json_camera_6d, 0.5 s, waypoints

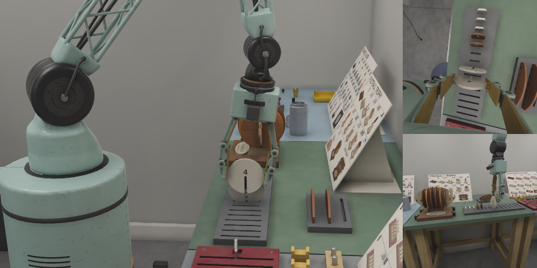R 120 107 1695, -10 94 31, 99 14 -10, 97. Base. Camera 700, -3 -95 -29
{"arm": {"position": [0.120, 0.107, 1.695], "rotation": [0.140, -0.299, 0.944, 0.985, 0.135, -0.103], "gripper": 0.097}, "base": [0.000, 0.000, 0.000]}

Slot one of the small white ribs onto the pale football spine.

{"arm": {"position": [0.126, -0.002, 1.715], "rotation": [0.138, -0.294, 0.946, 0.985, 0.144, -0.099], "gripper": 0.088}, "base": [0.000, 0.000, 0.000]}
